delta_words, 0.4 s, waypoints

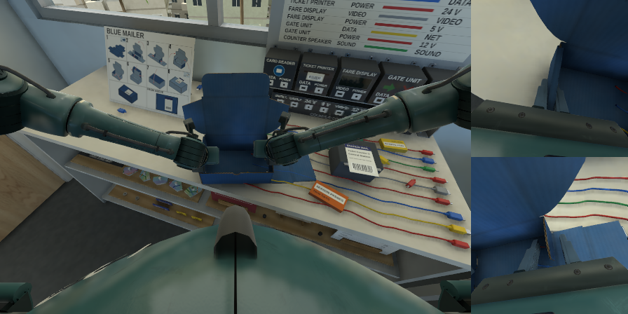R 105 458 420, -3 74 67, 100 3 1, 39. L -103 475 396, -1 80 60, 100 0 1, 9. Base. Head 0 50. Camera 1256, 0 77 64, 100 0 0

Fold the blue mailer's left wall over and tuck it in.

R right 3 up 7 near 51 tipnear 2 ccw 1 tipright 2 open 1 L left 2 down 2 tipaway 0 close 1 B500500500
